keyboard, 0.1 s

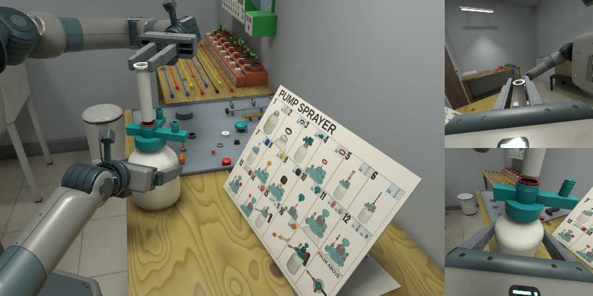R -168 500 755, 27 42 87, 95 0 -30, 117. L -167 246 756, -27 2 -96, -96 0 27, 32. Base. Camera 593, 0 51 86, 100 0 0

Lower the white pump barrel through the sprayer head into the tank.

R> x10 L> f1 x32
